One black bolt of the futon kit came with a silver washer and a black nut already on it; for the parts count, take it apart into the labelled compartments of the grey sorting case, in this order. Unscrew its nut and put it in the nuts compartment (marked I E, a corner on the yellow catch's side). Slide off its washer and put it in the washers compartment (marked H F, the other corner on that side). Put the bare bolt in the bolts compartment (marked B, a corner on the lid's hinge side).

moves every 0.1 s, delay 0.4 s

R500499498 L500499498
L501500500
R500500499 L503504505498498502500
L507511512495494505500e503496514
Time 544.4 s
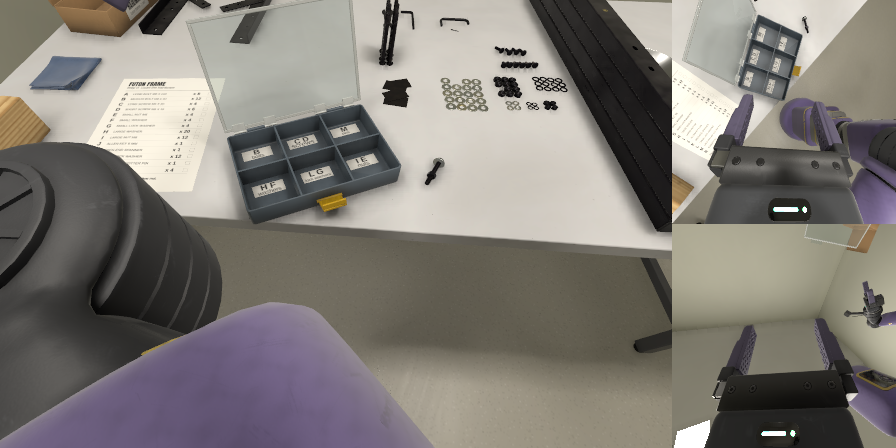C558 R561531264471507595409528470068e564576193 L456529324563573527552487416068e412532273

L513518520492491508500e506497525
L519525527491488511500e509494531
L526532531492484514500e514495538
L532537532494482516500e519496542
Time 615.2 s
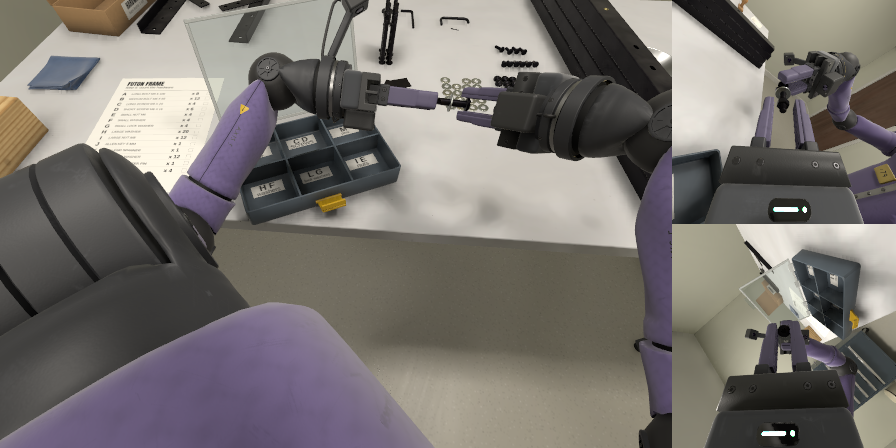C557 R539560330447543573490582444014e560559242 L530560330598501482484466407022e458580293

L500499498556500490500
L500499499551501491500
L500499499530501495500
hold
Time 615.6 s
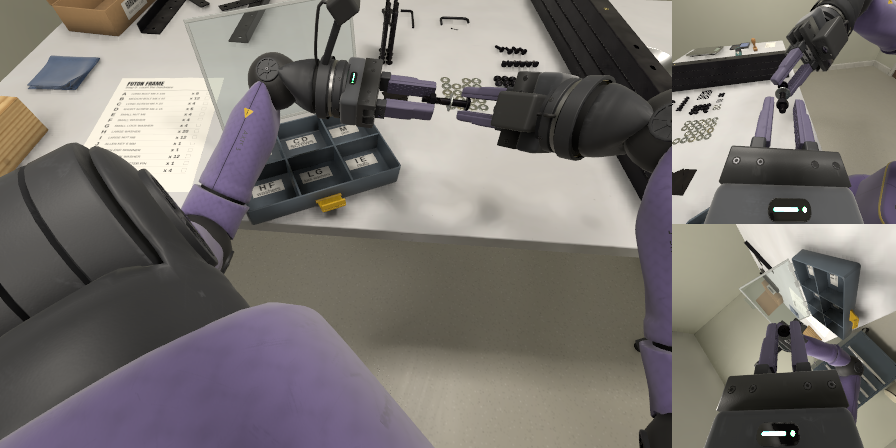C557 R539560330447543573490582444014e560559242 L530559330598500482485550415022e462582291

L500499498501500500500
hold
L499499498500500500487
hold
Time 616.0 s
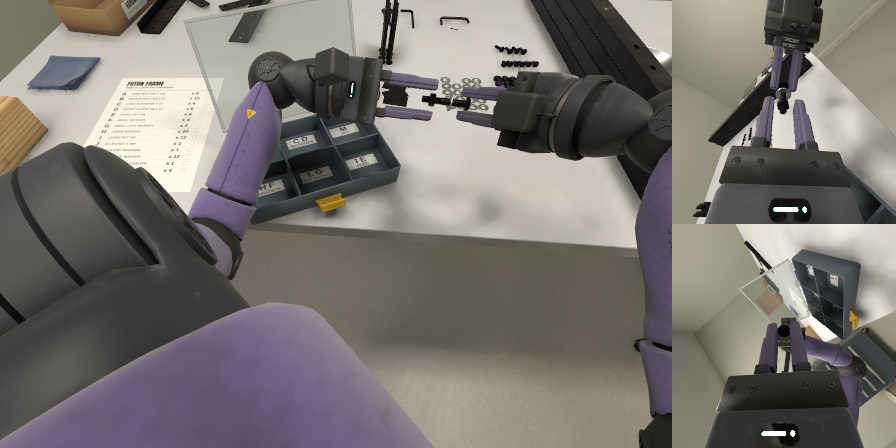C557 R539560330447543573490582444014e560559242 L530560330598501482488579439022e464582291

hold
hold
hold
hold
L500499498
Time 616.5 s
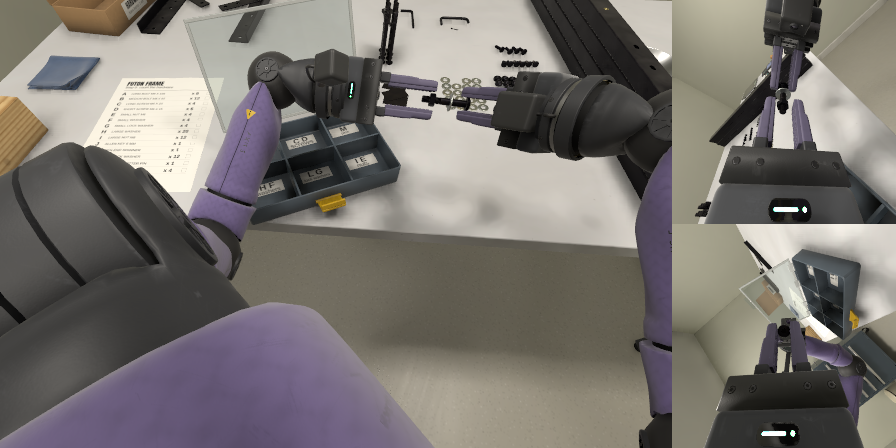C557 R539560330447543573490582444014e560559242 L530559330598501482488578439013e463582291

L500499498500500500490
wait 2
L500499498495500501500
L500499498475500505500e501499502
L500499498454500508500
L500499498446499510500
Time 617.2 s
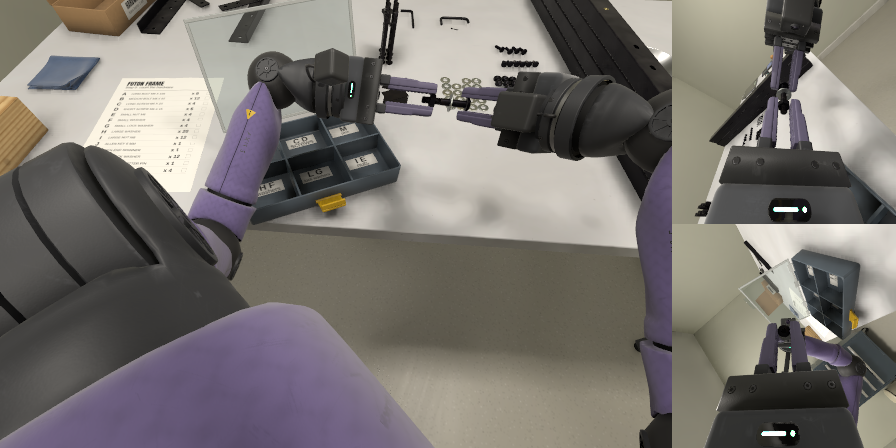C557 R539560330447543573490582444014e560559242 L530559330598501482488578438013e463582291

L500499498445499510500
L500500498445500510500
L500500498445500510500
L500500498445500511500
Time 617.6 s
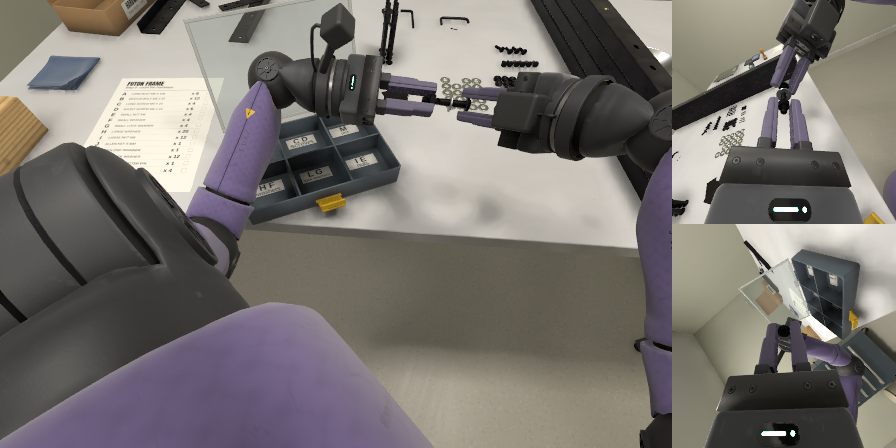C557 R539560330446543572490582444014e560559242 L530559330598501482483530406013e462582292

L500499498445500511500e493495504
L499499498445499510500
L500499498445499510500
L500499498445500510500
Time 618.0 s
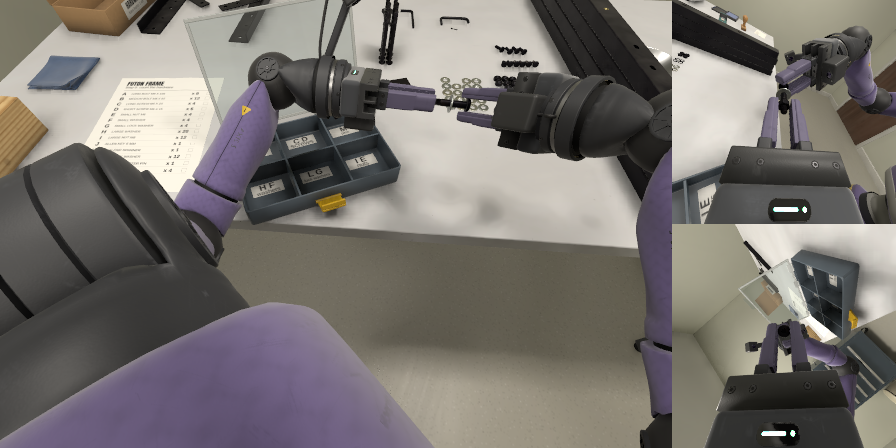C557 R539560330446543572490582444014e560559242 L530559330598501482485447416013e457579293

L500499498445500510500
L500499498445500511500
L499499498445500511500
L499499498445500510500
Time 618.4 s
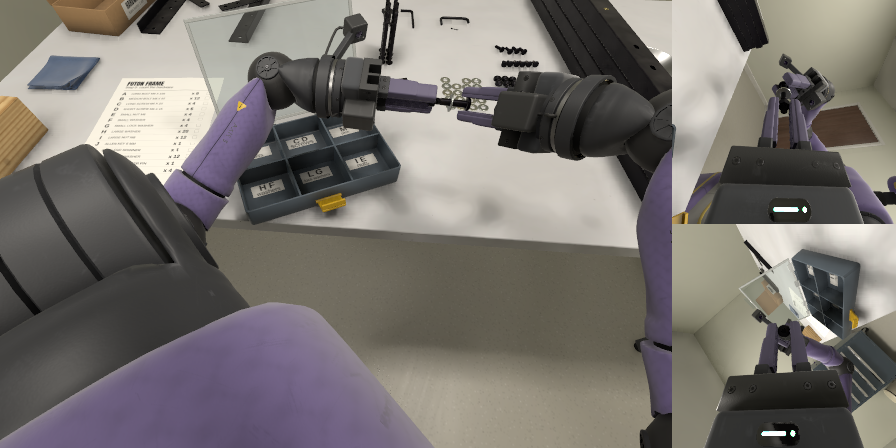C557 R539560330446543573490582444014e560559242 L530559330598500482499400495012e453576295

L500499498445500510500e492488507
L500499498445500511500
L500499498445500511500
R499499498 L499499498445500511500
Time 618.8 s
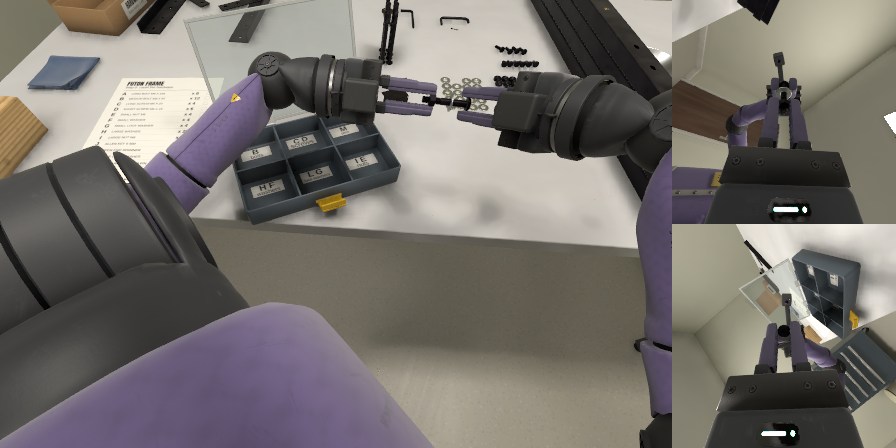C557 R539560330446543573490582444014e560559242 L530559330598500482512424564012e447571297

L499499498445500511500
L500499498445500510500e495484508
L500499497446500510500
L499499497446500510500
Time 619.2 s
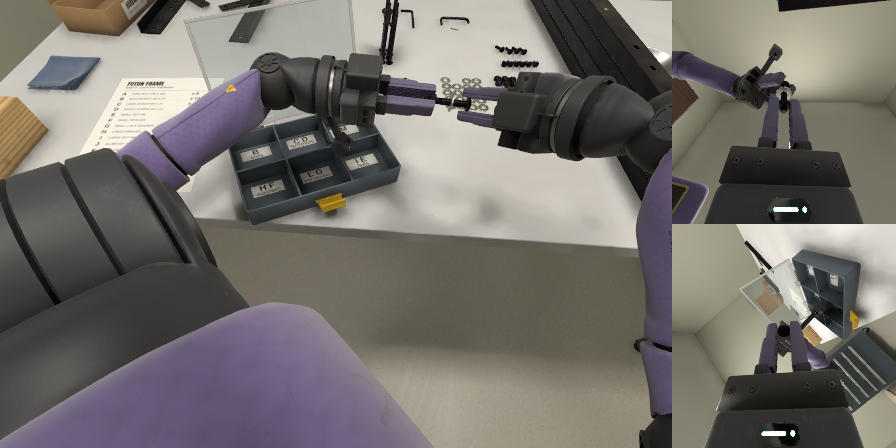C557 R539560330447543573490582444014e560559242 L530559330598501482518501598012e442564300

L499499498450500509500
L500499498470500506500
hold
hold
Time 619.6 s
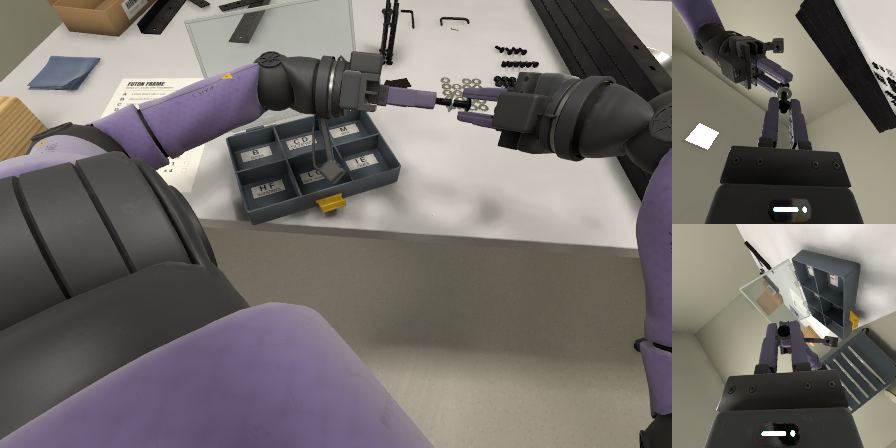C557 R539560330447543573490582444014e560559242 L530560330598500483511576564012e439556303

L499499497501501500510
hold
L500499498501500500500
hold
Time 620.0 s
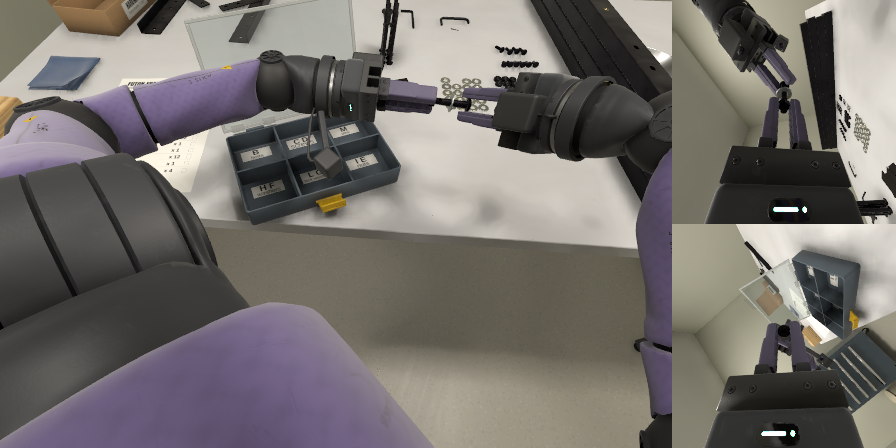C557 R539560330447543573490582444014e560559242 L530560330598501483507591541012e439553304

hold
L498498498515500497500
L498498498538500493500e505517495
L499499497552501490500
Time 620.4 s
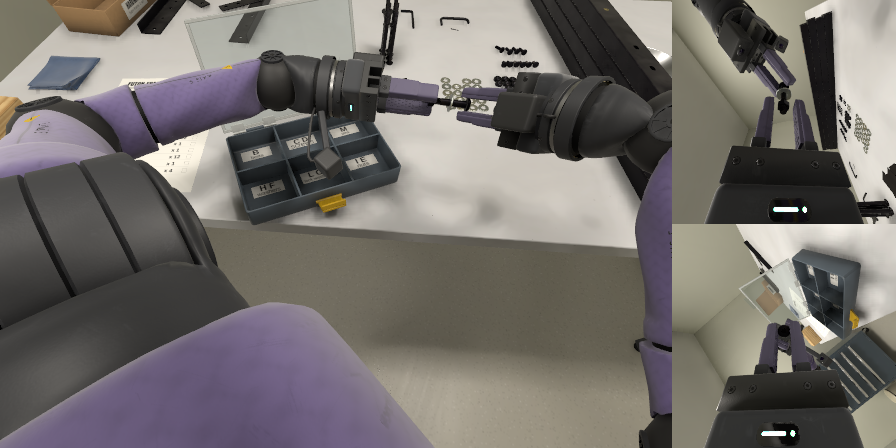C557 R539560330446543573490582444014e560559242 L531560330598501482507591542022e439553305

L500499498556501490500
L500499498556500490500
L499499498556500490500
L499499498556500490500
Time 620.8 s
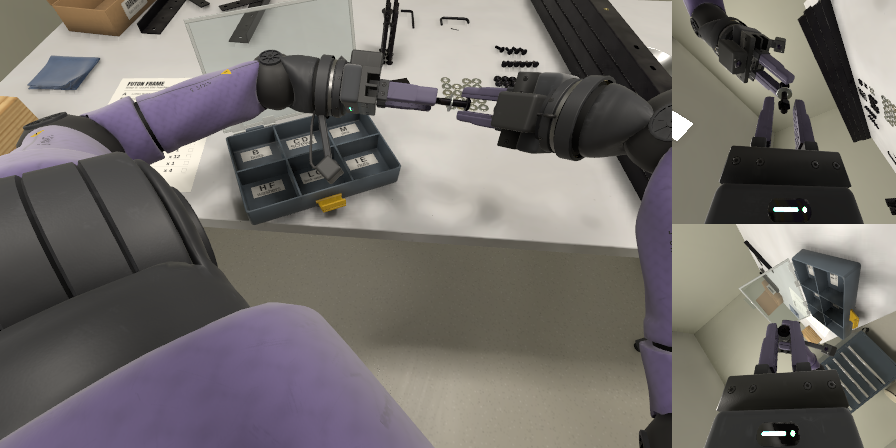C557 R539560330447543573490582444014e560559242 L530560330598501482514559579022e440559302

L500499498556501489500
L500499498555501489500e516518494
L499499498555500490500
L499499498556500490500
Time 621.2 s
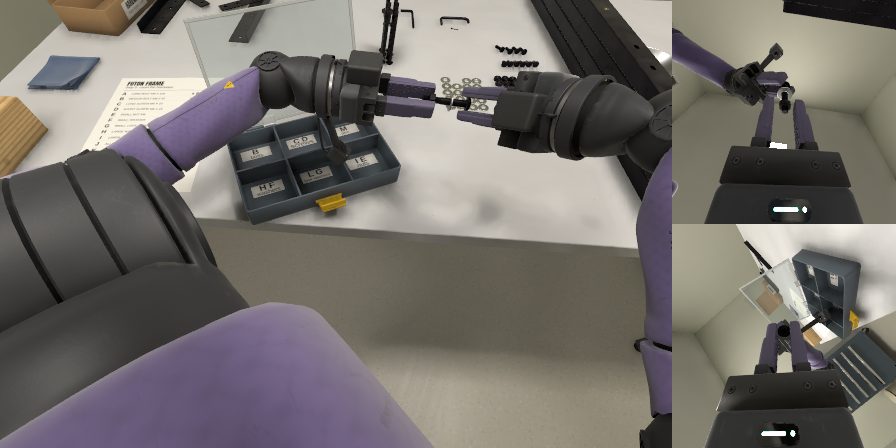C557 R539560330447543573490582444014e560559242 L530559330598501482517466592022e443566299

L500499499556500490500
L500499499556500489500
L500499498556501489500
L500499498556501490500
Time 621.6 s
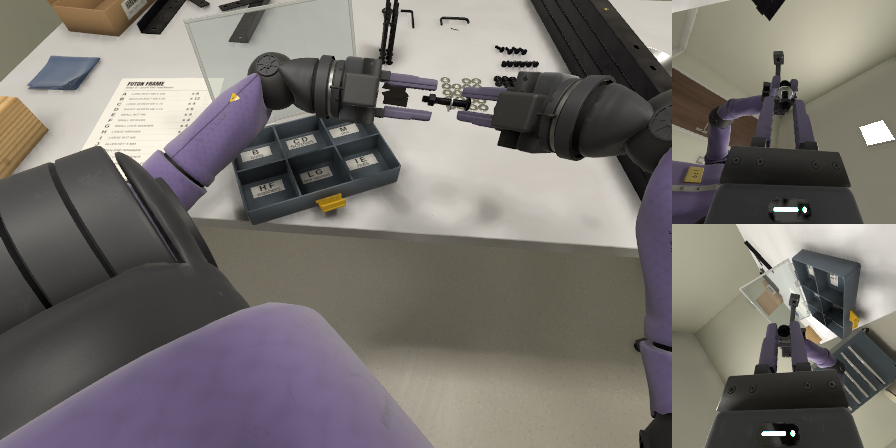C557 R539560330447543573490582444014e560559242 L530560330598501482507406534022e449573296

L500499499556500490500
L500499498556500489500
L499499498556501489500e515507497
L500499498556501490500
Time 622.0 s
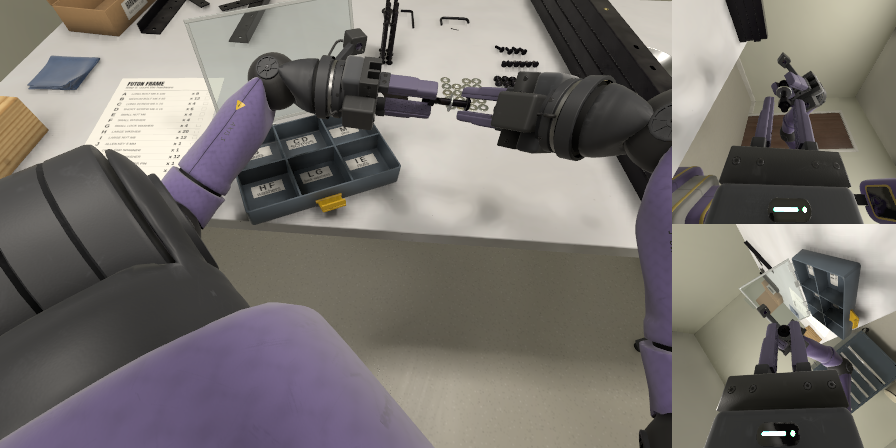C557 R539560330447543573490582444014e560559242 L530560330598501482492413451022e454577294

L500499498556500490500
L500499498555500490500
L500499499556501490500
L500499499556501490500
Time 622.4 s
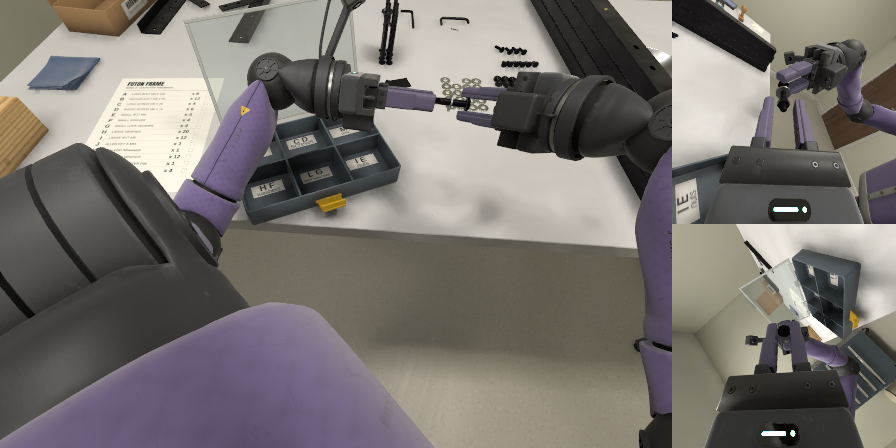C557 R539560330447543573490582444014e560559242 L530560330598501482483482403022e459581292

L500499499556501489500
L499499498541501492500
L499499498518500497500
hold
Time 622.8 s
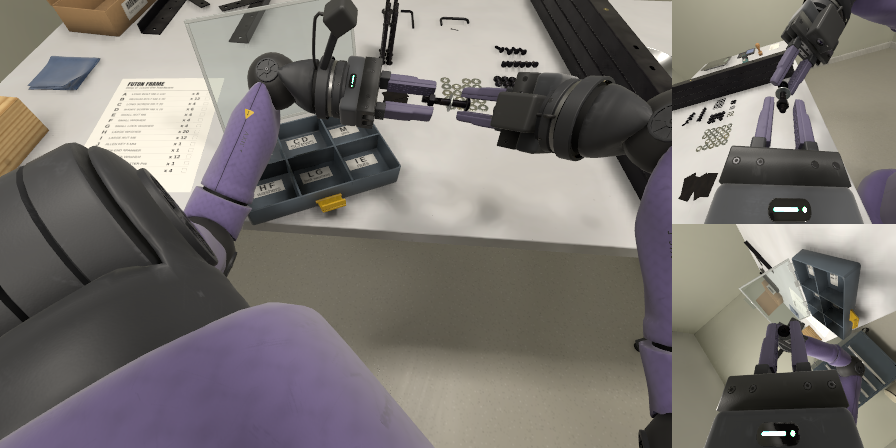C557 R539560330447543573490582444014e560559242 L530560330598501482486564424022e463582291

hold
hold
hold
L501499499
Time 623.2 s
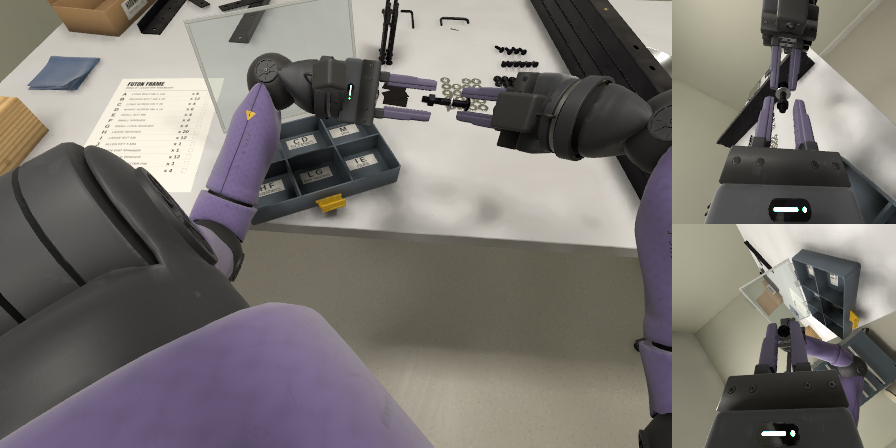C557 R539560330447543573490582444014e560559242 L530560330598501482489582444022e464583291

hold
hold
L500499498500500500487
hold
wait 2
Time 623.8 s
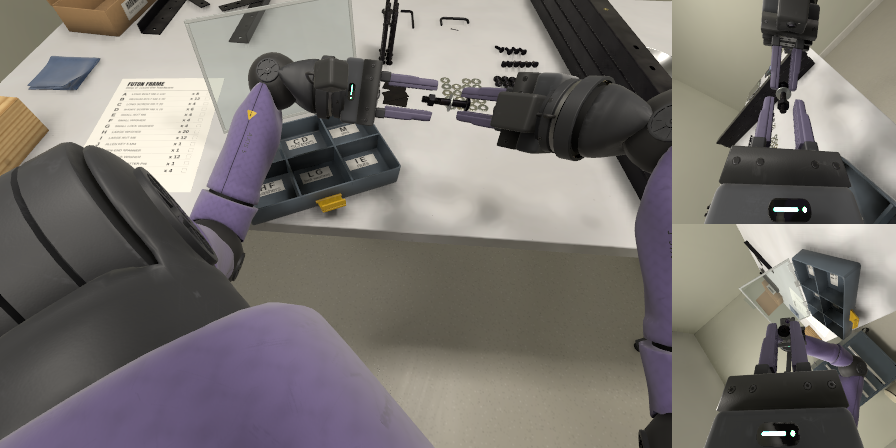C557 R539560330447543573490582444014e560559242 L530560330598501482489582444022e464583291

hold
hold
hold
L499499498501500500490
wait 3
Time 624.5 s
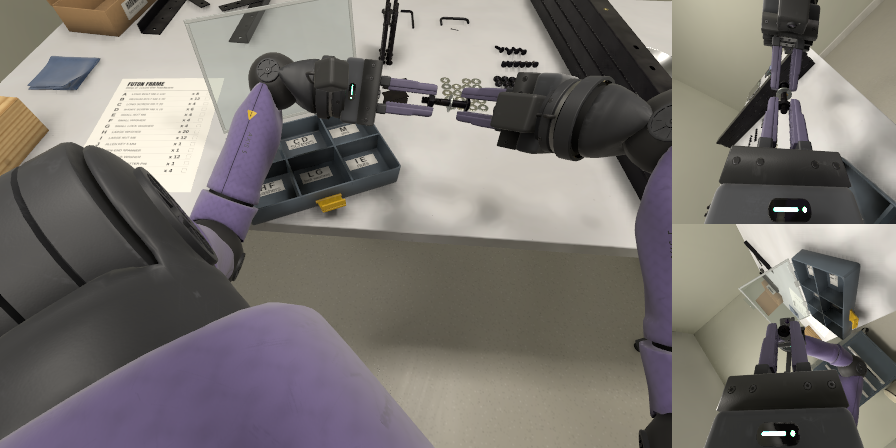C557 R539560330446543573490582444014e560559242 L530560330598501482489582444012e464583291

L500499499485500503500e503500502
L500499499462500507500
L499499498448500509500
L499500498445499510500
L499499498444499510500
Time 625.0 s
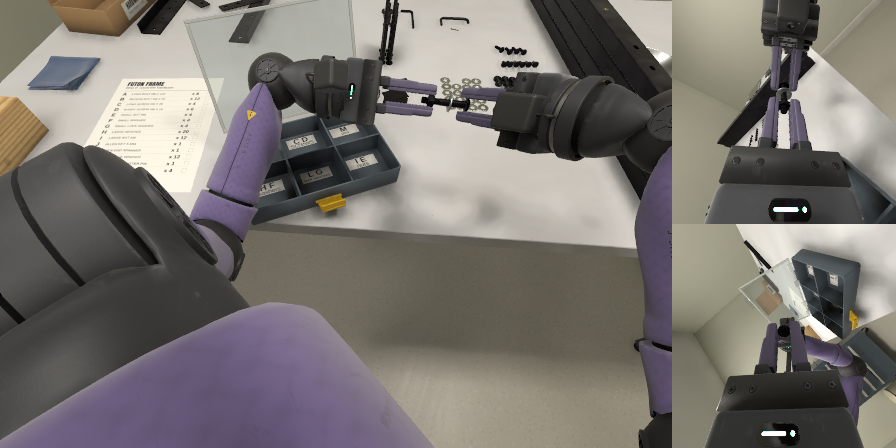C557 R539560330446543573490582444014e560559242 L530560330598501482488577437012e464583291

L499499498444500511500
L499499498445500511500e494495505
L500500498444500510500
L500500498444500510500
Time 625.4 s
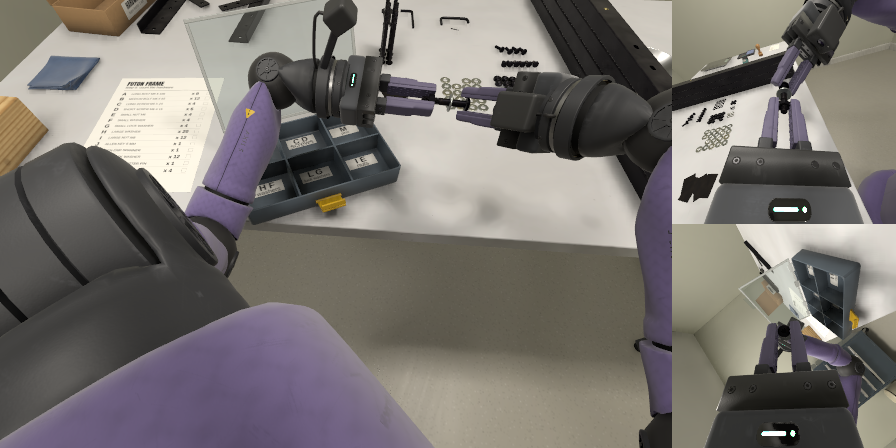C557 R539560330446543573490582444014e560559242 L530560330598500482482503402012e461581292

L499499498444500511500
L499499498444500511500
L499499498445500511500
L499499498445500511500
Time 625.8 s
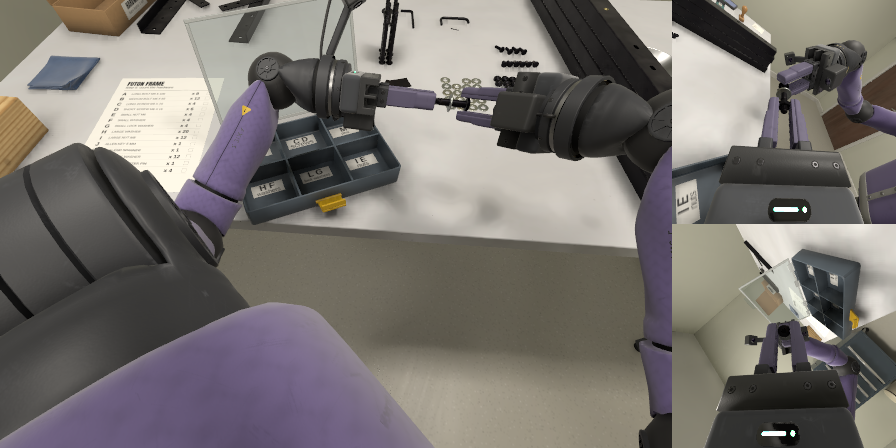C557 R539560330447543573490582444014e560559242 L530560330598500482488426434012e457579293

L499499498444499511500e492491506
L499499498444500511500
L500499498445500510500
L500499498445500510500
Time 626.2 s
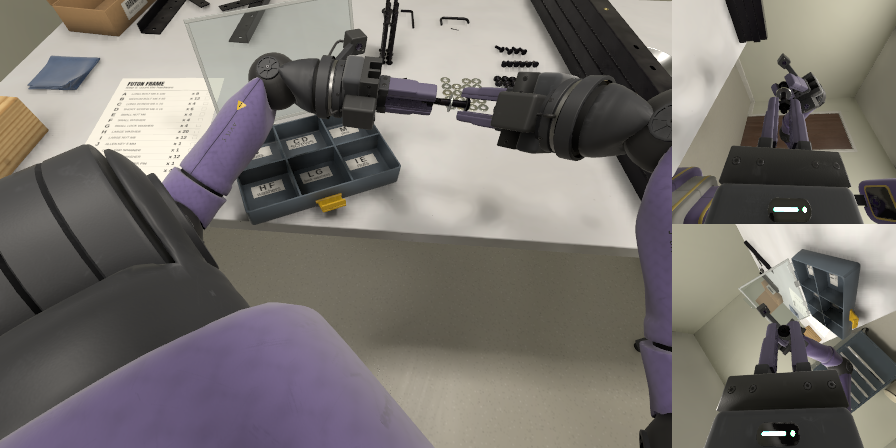C557 R539560330446543573490582444014e560559242 L530560330598501482503401513012e451575295

L499499498444500511500
L499499498444500511500
L499499498445500510500
L499499498445500510500
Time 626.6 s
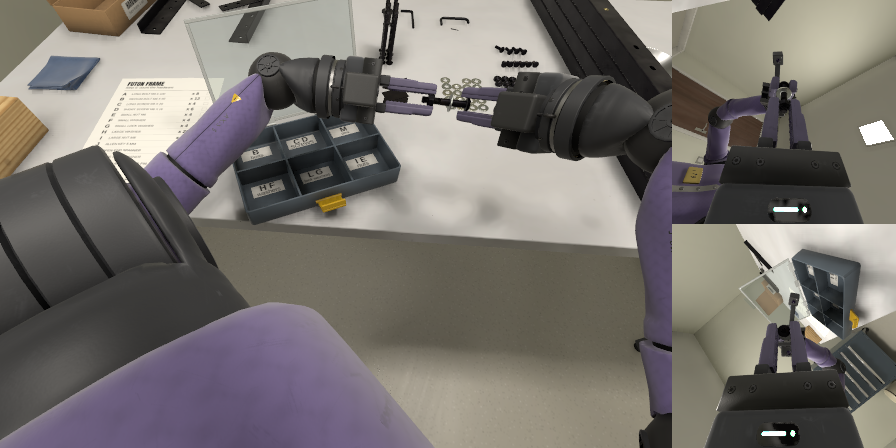C557 R539560330446543573490582444014e560559242 L530560330598500482514438577012e446570298

L499499498445500511500e495484509
L499499498445500511500
L499499498445500510500
L499499498459500507500
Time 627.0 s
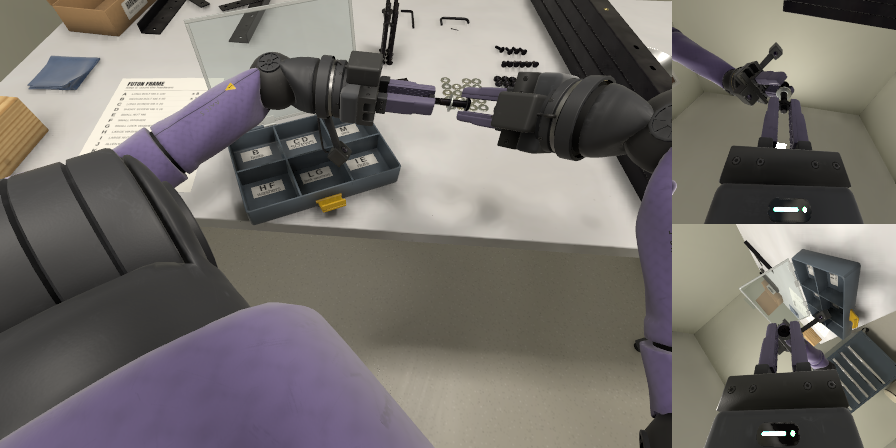C557 R539560330447543573490582444014e560559242 L530560330598500482517520596012e442562301

L499499498482500504500
hold
hold
hold
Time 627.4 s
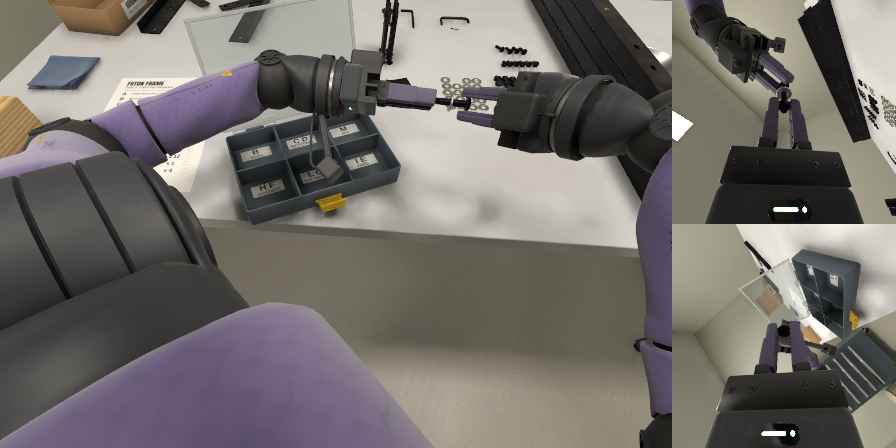C557 R539560330447543573490582444014e560559242 L530560330598501482509586550012e439555304

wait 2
L499499497
hold
L499499497500500500500
hold
L499499498500500500510
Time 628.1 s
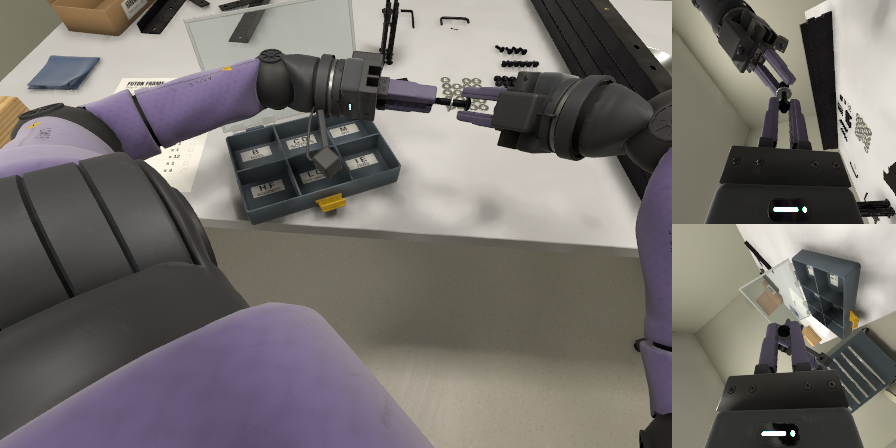C557 R539560330447543573490582444014e560559242 L530560330598501482507590542012e439555304

hold
hold
hold
hold
L499499498515500497500
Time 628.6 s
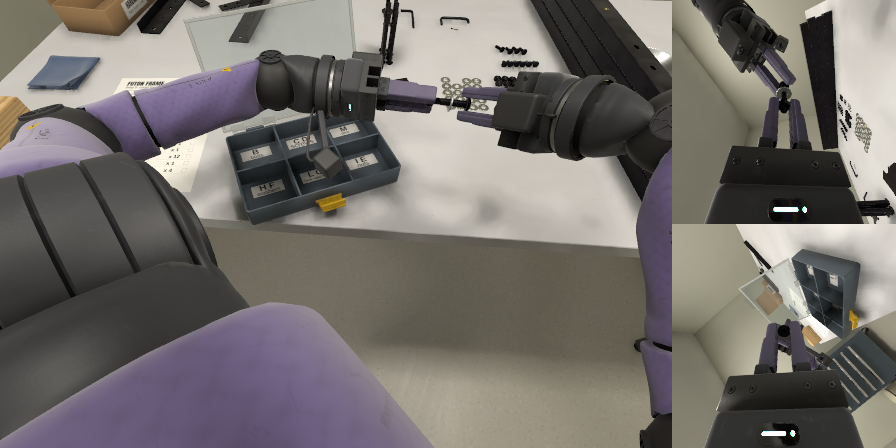C557 R539560330447543573490582444014e560559242 L530560330598501482507590542018e439555304

L499499498538501493500
L499498498552501491500
L499498498556500490500
L499499498556500489500e511522492
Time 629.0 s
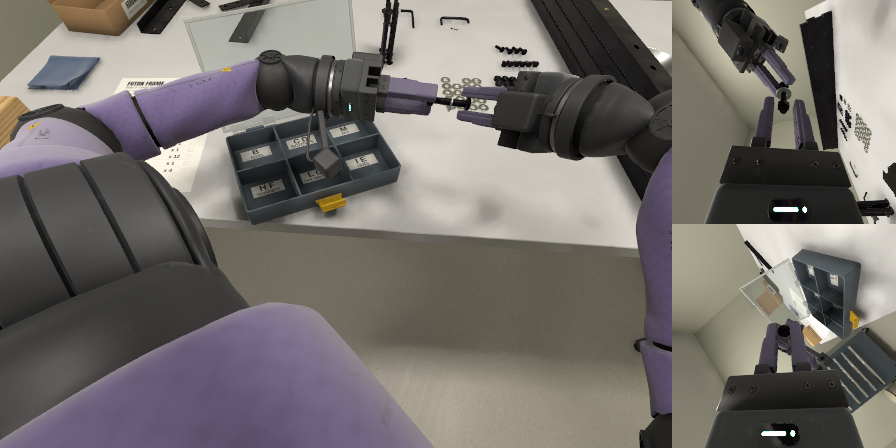C557 R539560330447543573490582444014e560559242 L530560330598501482510581557022e439556303

L499499498556500489500
L500499498556500490500
L500499498556500490500
L500499498556501490500
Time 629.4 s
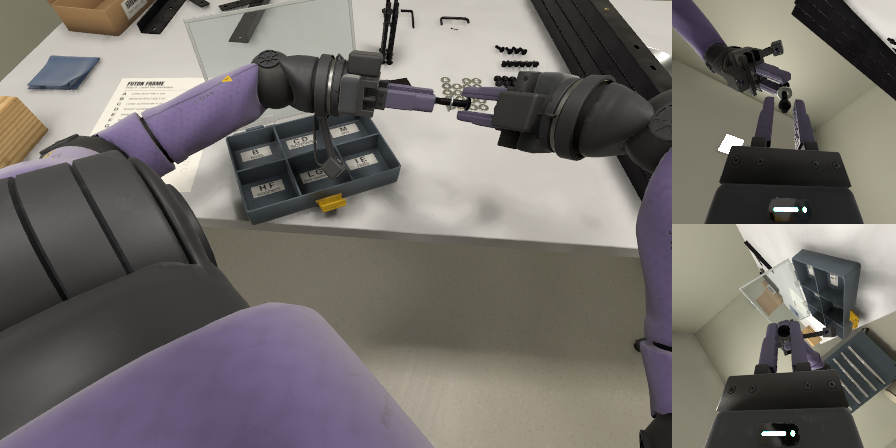C557 R539560330447543573490582444014e560559242 L530559330598501482518519597022e442564300

L500499498556501490500
L500499498556500489500
L499499498556500489500e516514494
L499499498555500490500
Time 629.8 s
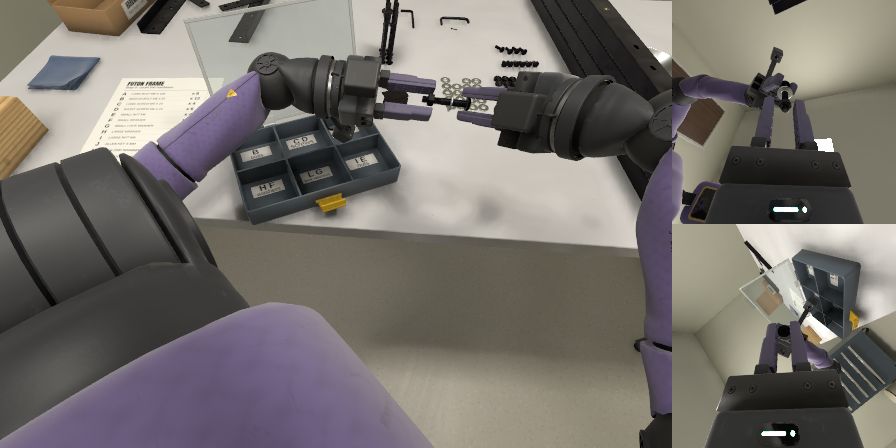C557 R539560330447543573490582444014e560559242 L530559330598501482514429569022e447571297

L500499498555501490500
L500499499556501490500
L500499499556500489500
L500499498556500489500
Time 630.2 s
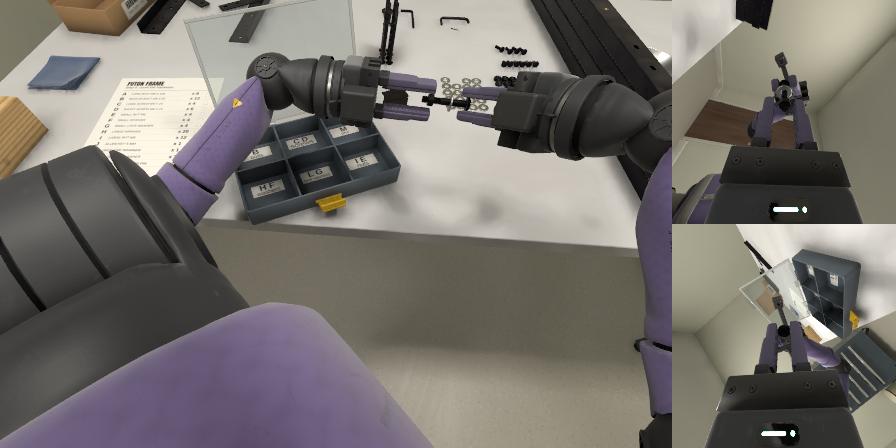C557 R539560330447543573490582444014e560559242 L530560330598501482499400491022e452576294

L500499498556501490500
L500499499556501490500
L500499498556501490500
L499499498556500489500e513505498
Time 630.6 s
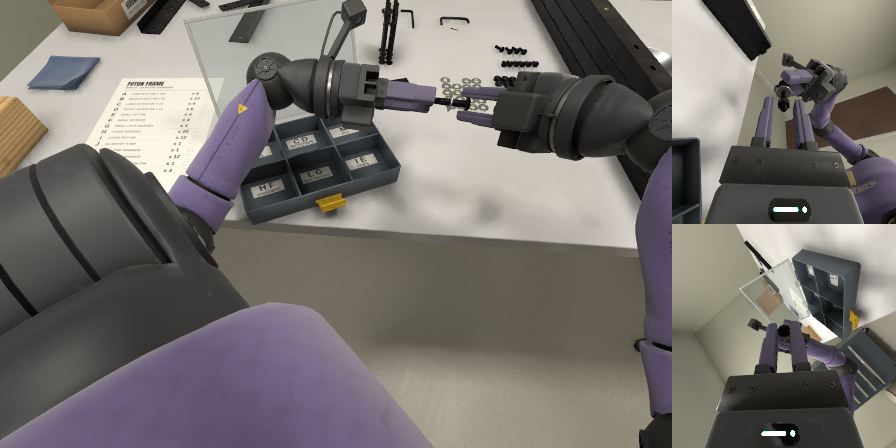C557 R539560330447543573490582444014e560559242 L530560330598501482486443419022e457580293

L499499498556500489500
L500499498556501490500
L500499499556501490500
L500499499541501492500
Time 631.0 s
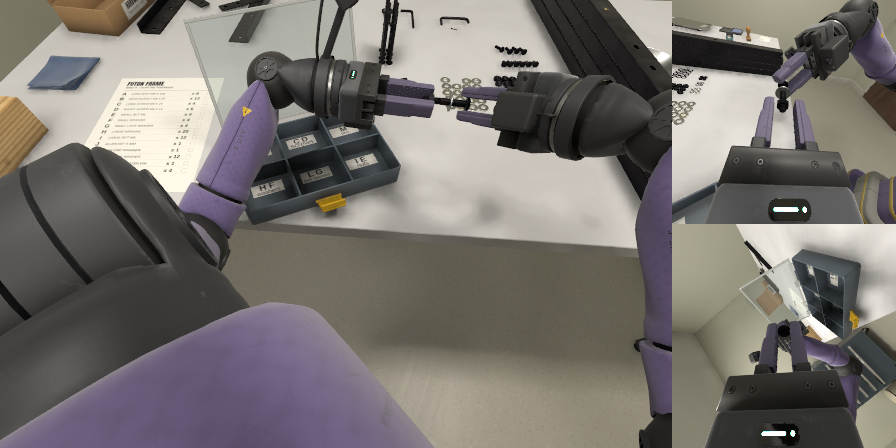C557 R539560330447543573490582444014e560559242 L530560330598500482483526405022e461582291

L500499498518500497500
L500499498
L500499498500500500500
L500499499500500500487
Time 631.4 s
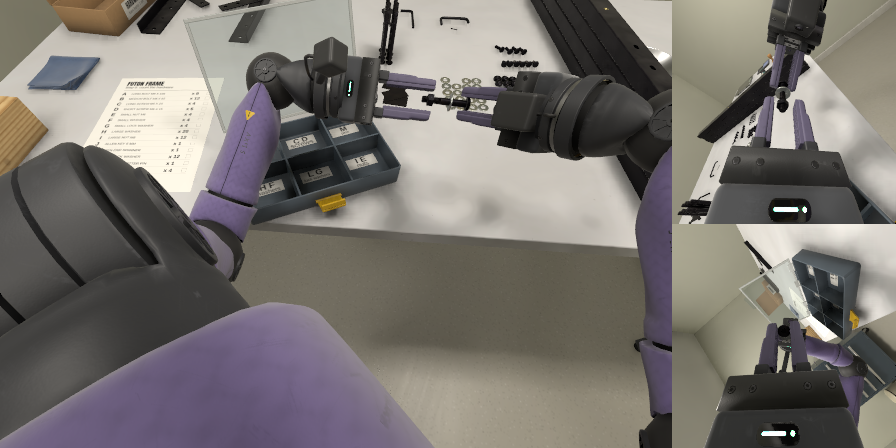C557 R539560330447543573490582444014e560559242 L530560330598501482489582444022e465583291

hold
hold
hold
hold
hold
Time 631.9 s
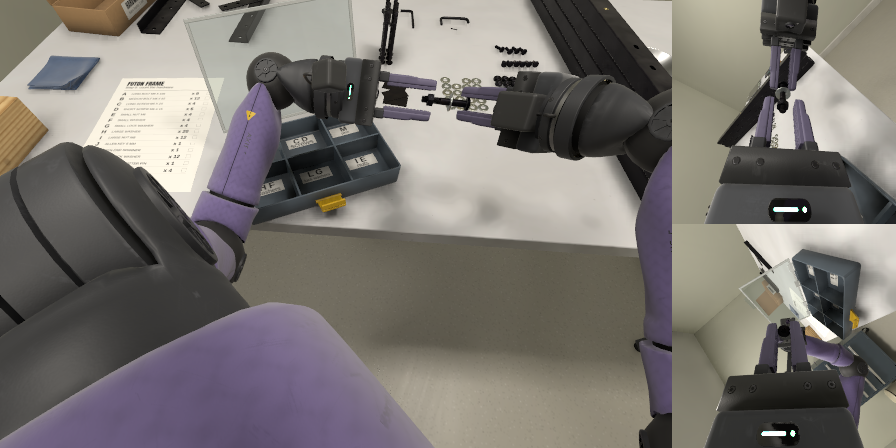C557 R539560330446543573490582444014e560559242 L530560330598501482489582445013e465583291

L499499498500500500490
hold
hold
L500499498485500503500
L500499498463500507500
